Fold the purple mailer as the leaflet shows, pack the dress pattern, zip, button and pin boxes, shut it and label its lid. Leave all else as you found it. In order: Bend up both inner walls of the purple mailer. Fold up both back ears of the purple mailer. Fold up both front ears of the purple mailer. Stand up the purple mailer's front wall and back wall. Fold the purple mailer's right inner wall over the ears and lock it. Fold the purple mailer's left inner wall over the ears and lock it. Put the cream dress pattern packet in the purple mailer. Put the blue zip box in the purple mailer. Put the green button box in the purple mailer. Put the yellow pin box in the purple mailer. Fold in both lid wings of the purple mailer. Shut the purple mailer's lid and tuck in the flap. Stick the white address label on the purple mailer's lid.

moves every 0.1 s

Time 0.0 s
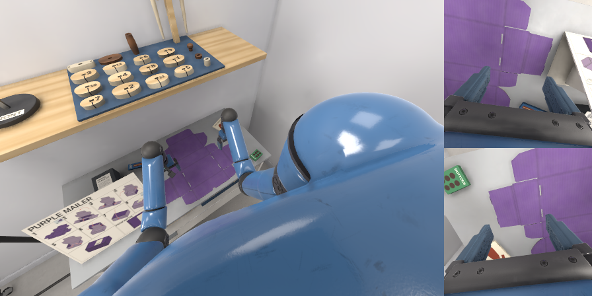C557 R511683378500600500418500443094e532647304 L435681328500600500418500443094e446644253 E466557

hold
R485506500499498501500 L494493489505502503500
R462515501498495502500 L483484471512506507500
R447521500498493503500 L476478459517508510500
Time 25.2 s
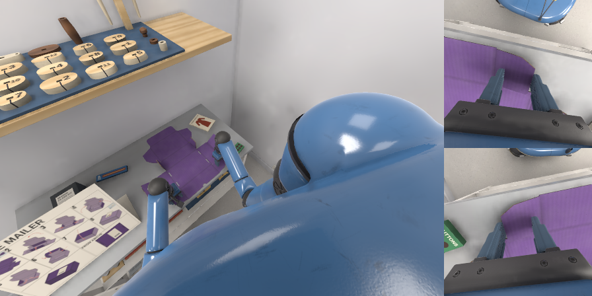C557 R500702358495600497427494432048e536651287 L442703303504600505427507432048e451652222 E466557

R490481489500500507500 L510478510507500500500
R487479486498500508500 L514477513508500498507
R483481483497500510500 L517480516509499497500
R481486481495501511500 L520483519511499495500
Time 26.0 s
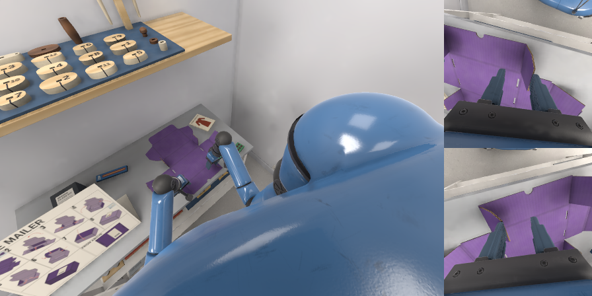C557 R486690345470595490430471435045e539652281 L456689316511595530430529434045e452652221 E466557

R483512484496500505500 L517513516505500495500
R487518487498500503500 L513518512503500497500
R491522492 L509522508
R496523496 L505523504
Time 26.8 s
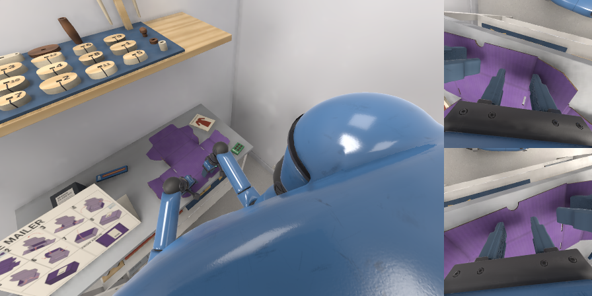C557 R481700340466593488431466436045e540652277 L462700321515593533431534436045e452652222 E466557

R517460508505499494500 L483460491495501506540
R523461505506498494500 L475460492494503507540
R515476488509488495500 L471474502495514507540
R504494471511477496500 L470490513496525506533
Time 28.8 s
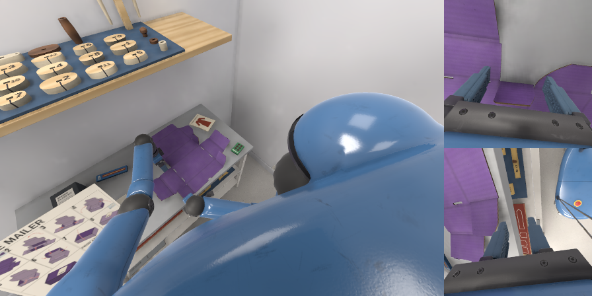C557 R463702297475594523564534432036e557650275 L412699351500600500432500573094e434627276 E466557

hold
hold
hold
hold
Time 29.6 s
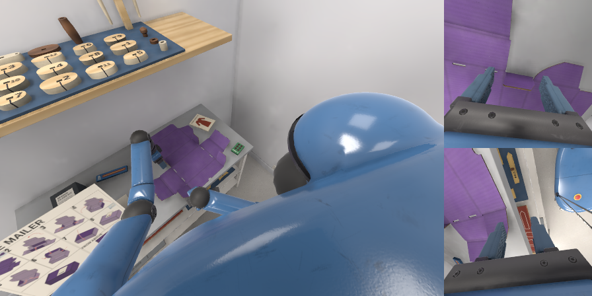C557 R470694303477595521550530419045e561650272 L416688348501600502422499563073e437632270 E466557

R531484536490528502500 L536493476503466498472
R530485538490528502500 L536495477503465498500
R528487540490528502500 L536497478502465498500
R525489542491528502500 L536499480503465497500
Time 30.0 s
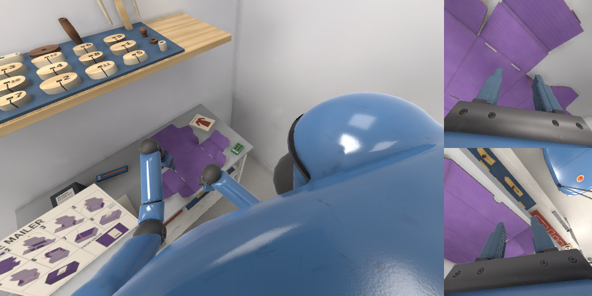C557 R483687320480597514510516402045e556650265 L431685338500600507401499515054e445642257 E466557

R523493544491528501500 L537506483503465497500
R521496546490529501500 L538512486503465498500
R520497547490529502500 L538515488503465498500
R520497547490528502500 L538516489503466498500
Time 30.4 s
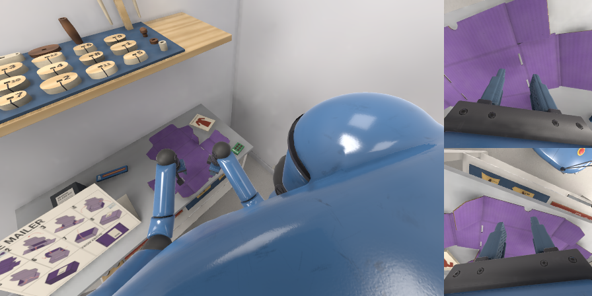C557 R493685340482598507467501406045e544652272 L448689332498599512408503462045e451647246 E466557

R520497547490528502500 L536517489503467498500
R519498546491526501500 L533520488502470498500
R518503545494519500500 L523529489500482500500
R517511543497512500500 L512535492498494502500
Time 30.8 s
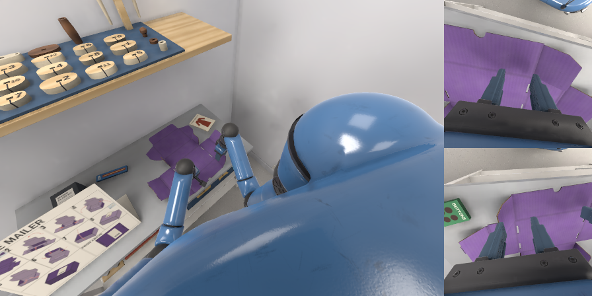C557 R501685360481598500435488425045e537651288 L462699327493599513431505428045e455649240 E466557

R511523528 L505528496
R503531510501501499500 L502516499
R493523495 L500506499
R485509485500500500500
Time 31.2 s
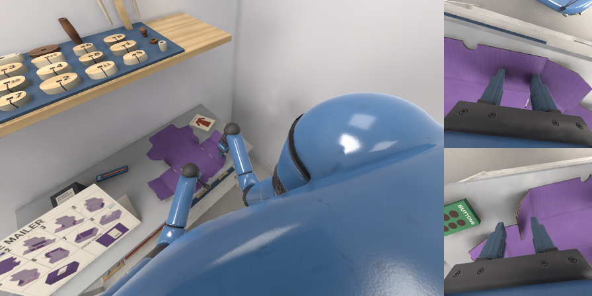C557 R503695367482598500431487428045e536651291 L463706326491599512431503428045e456649240 E466557

R482495483498500502500
R483487484495500505500
R483487483493500507500
R481491481492500508500
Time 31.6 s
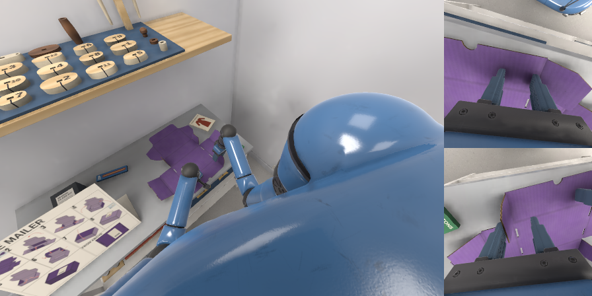C557 R495691359475597494432478430045e536651289 L463706326491599512431503428045e456648240 E466557

R481498480492500508500
R482505481493500506500
R484512484495500504500
R487517487498500503500
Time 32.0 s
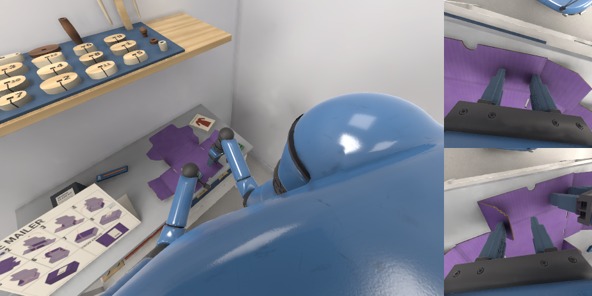C557 R487693351467593485435466432045e537651287 L463706326491599512431502428045e456648240 E466557

R491520492
R496521496 L499503499
R499518499 L499493498502500498500
R500513501 L497480496503500497500
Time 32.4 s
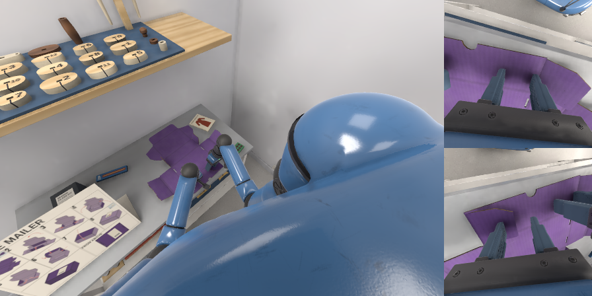C557 R485702348465592484435464433045e537652284 L463705325492599512431504428045e456649239 E466557

R501507501500500500500 L488469488503500497500
L478468477
L470477471501500499500
R500505501 L468489470
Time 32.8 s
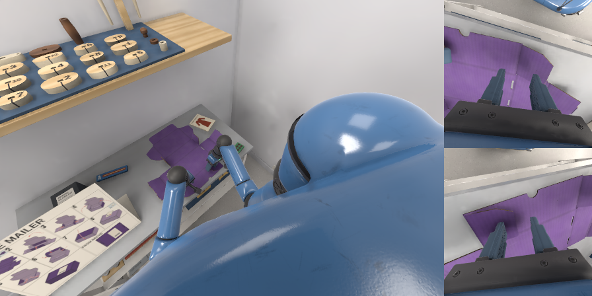C557 R485703349466593484435465433044e537652285 L455693317496599516431509428045e453651230 E466557

L474501474
L481512482
L490520492
L498524499
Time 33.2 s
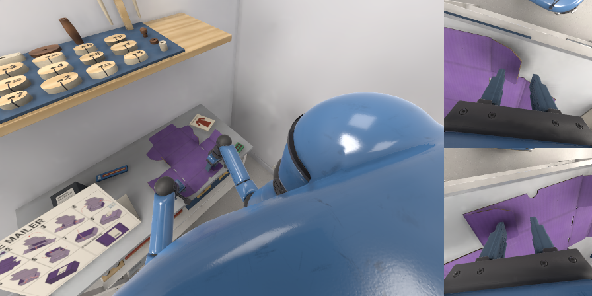C557 R485703349466593484435465433043e537652285 L446697308496599516431509428045e452652220 E466557

L501516502
hold
hold
L500500501
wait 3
L499501502
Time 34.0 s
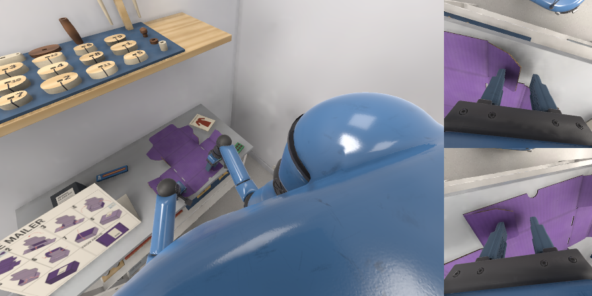C557 R485703349466593484435465433043e537652285 L447701308495599516431509428045e452652220 E466557

hold
L500500502
hold
hold
L506503504499500500500
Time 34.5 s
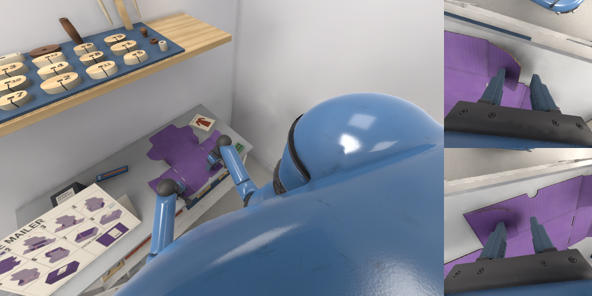C557 R485703349466593484435465433043e537652285 L446701309495599516431509428045e452652220 E466557

L512505508
L513500511
L512492513
L511486512501500498500
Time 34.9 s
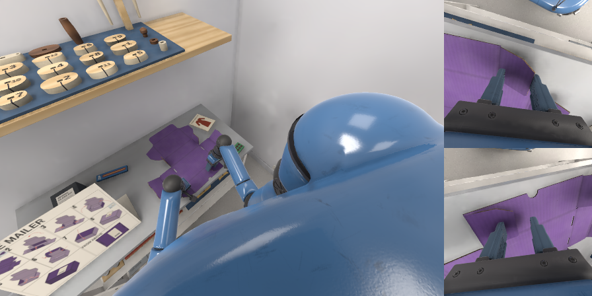C557 R485703349466593484435465433044e537652285 L452701312495599515431508428046e452652225 E466557

L512482513503500496500
R500505500 L513482515505500495500
L515483517507500494500
L517487519507500493500
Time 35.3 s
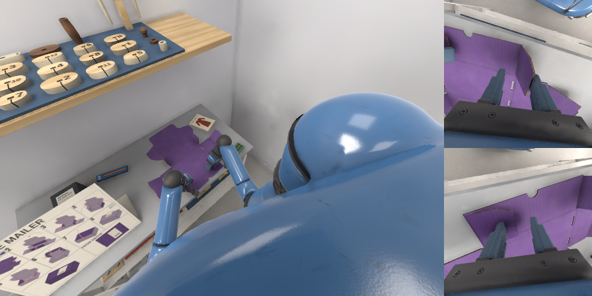C557 R485703349466593484435465433043e537652285 L457693318502597522432518429045e453651227 E466557

L519492521507500492500
L519499521507500493500
L518505519507500494500
L515512517505500496500
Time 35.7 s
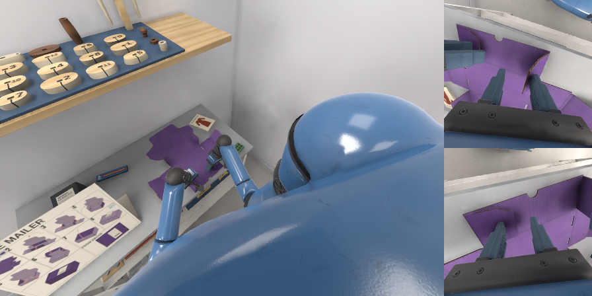C557 R485703349466593485435465433043e537652285 L466692327512594533435532431045e453651230 E466557

L513517514503500497500
L509520510
L504522505
L500519502
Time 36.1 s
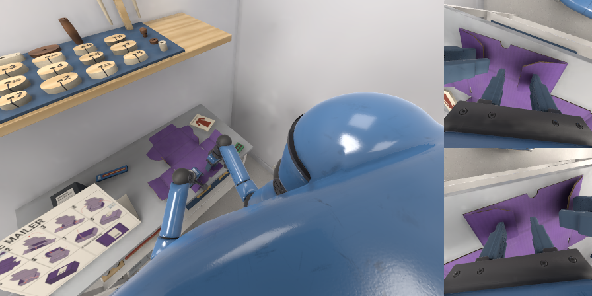C557 R485703349466593485435465433043e537652285 L470700331514593535436536432045e453651232 E466557

R501502501 L498511499
R505488504501499498500 L495491496498500502500
R512470508504499496493 L491471493495500505540
R519459509506500495500 L484459491494501506540
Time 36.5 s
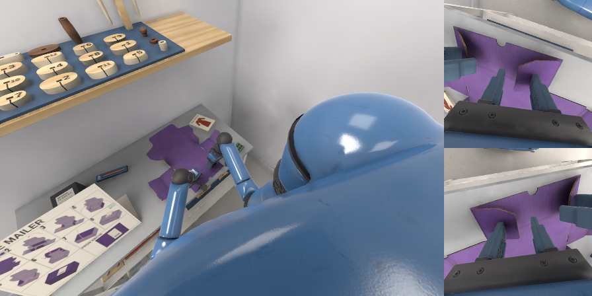C557 R488696350469594487435469431045e537652285 L468697329511594532435531431045e454651231 E466557

R524460506507498495500 L477459490494504506540
R516476489509488496500 L471474500495514506540
R505493470511477497500 L469490511496525506535
R500501463512473498500 L468496516497530506500
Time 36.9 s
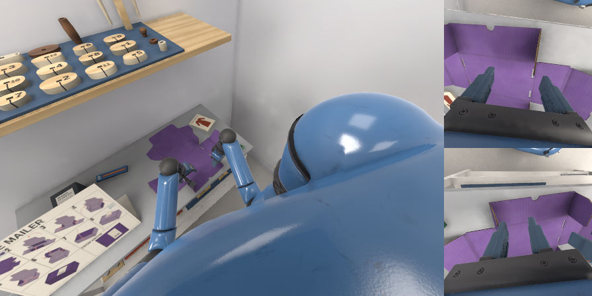C557 R494685346476597496447483417037e540652279 L456685330508597523419520445085e452649239 E466557

R499502463512472498500 L467497517497531505500
R500502463511472498500 L468497517497531505500
R499502463511473498500 L468498517497531506500
R492506467512473498500 L470500518497530506500
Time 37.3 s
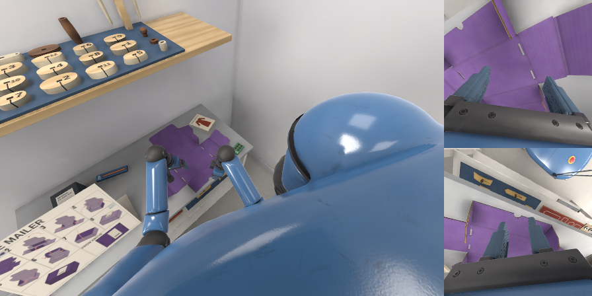C557 R494686329479598504486501401037e550650263 L441684337510599514401511488094e447644252 E466557

R484510471512472498500 L472502521497530506500
R478512473511472498500 L473505524497531506500
R476513474511473499500 L473506525497531505500
R476514475511473499500 L473506524497530505500
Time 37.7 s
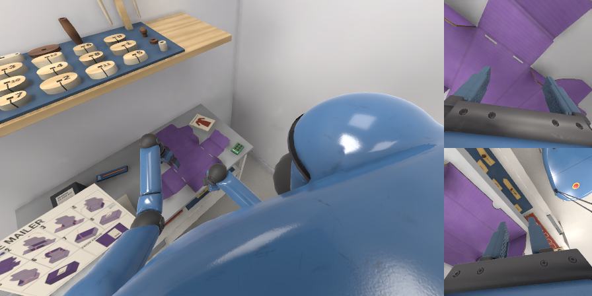C557 R485691316478597513529519406037e561648262 L429686347506600505406504535094e441636266 E466557

R476514474511473499500 L474507523498529506500
R475513473512472499500 L478514520498525505500
R477513476511474498500 L483522516498519503500
R482516489506484499500 L490526509500510502500
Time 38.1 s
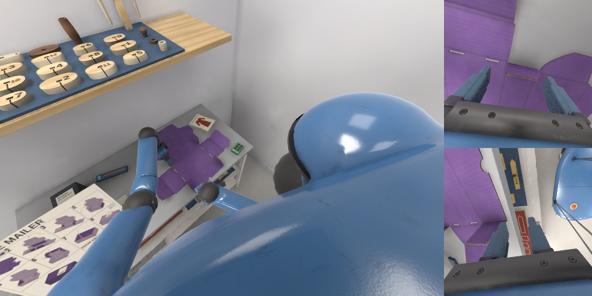C557 R475697305474594521565533432037e566648269 L419693356501600499426501567094e437624279 E466557

R487518502 L496525504501503501500
R493511504 L499516501
R499503501500500500500
L501500499
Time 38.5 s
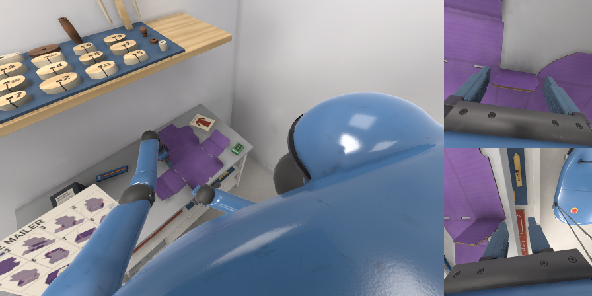C557 R472702305473594521568534435037e564649270 L418700357500600500428500569094e436621282 E466557

hold
hold
hold
R499500500
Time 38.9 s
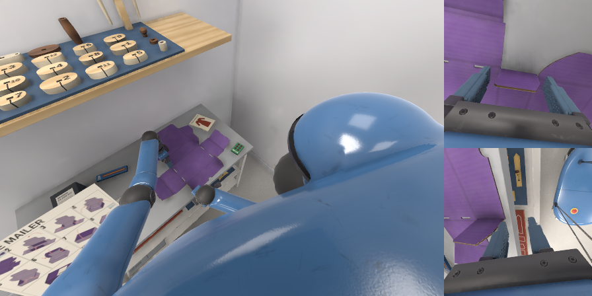C557 R471702306473594521568534435037e564649270 L418700357500600500428500569094e436621282 E466557

L500499499
hold
hold
hold
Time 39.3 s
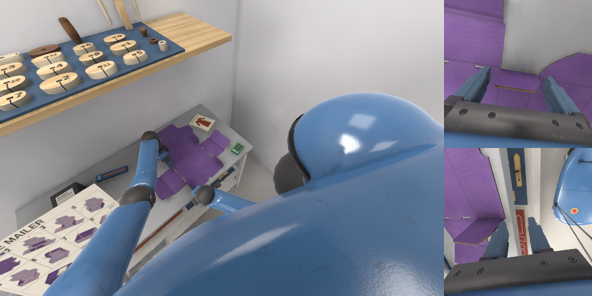C557 R471702306473594521568534435037e563649270 L418699357500600500428500569094e436622281 E466557

R496499506 L504499497
R491498511500500501500 L508498493
R491495510 L508496492
R493492508 L507492493500499500500
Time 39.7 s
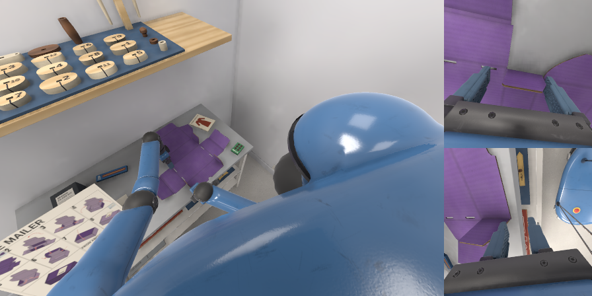C557 R469701309473594521568534435035e560650270 L420698355500600501428499569094e438626278 E466557

R491490509 L509491491
R489489511 L511492489
R486489513503500503500 L512493487
R483490516506500506500 L514494486497500498492
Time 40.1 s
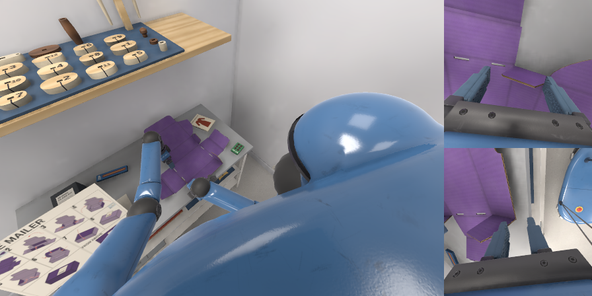C557 R465696312471593522568536436034e556650271 L423692352498600502427497568094e440631273 E466557

R483493518507500507500 L515496486
R483497519506500506500 L514498487497501498482
R483501519506500506500 L513501488
R483505520506500506500 L511503490497500498472
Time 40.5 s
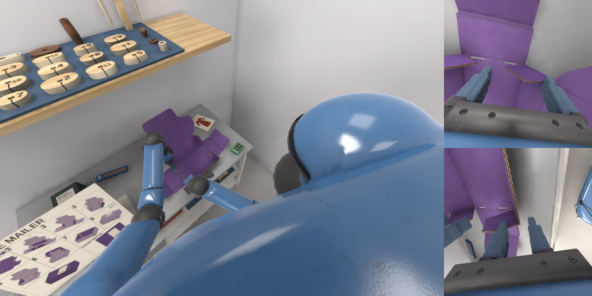C557 R458692319461587531563550441036e555651272 L428688348498600502427497569082e442635269 E466557

R484509520505500505500 L510506491
R486512518504500504500 L508508493
R490515515503500502500 L506508495
R493516511501500500500 L505508496
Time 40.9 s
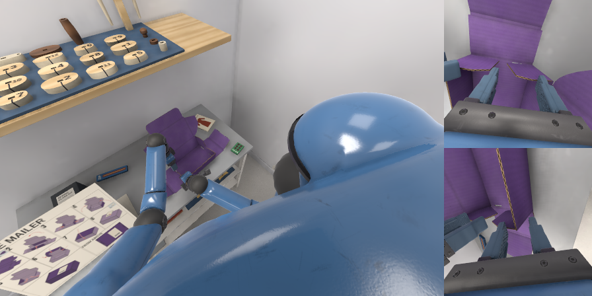C557 R451692326452579539558561446039e552651273 L431688346498600502427497568066e444636267 E466557

R497515506 L507510494
R501513503498501497506 L509511492
L509512492
L508513492
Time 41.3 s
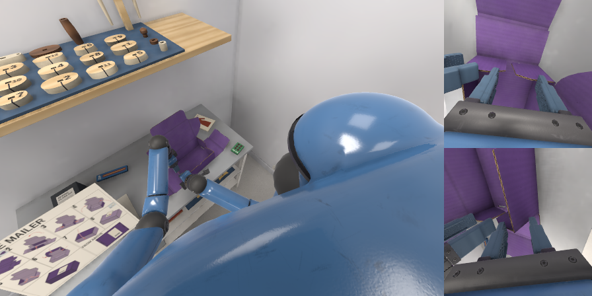C557 R450692328451577541556563447040e551651273 L434688343498600502427498568066e445638264 E466557

L506514495
L504515498498500498504
L501513499
L500511500
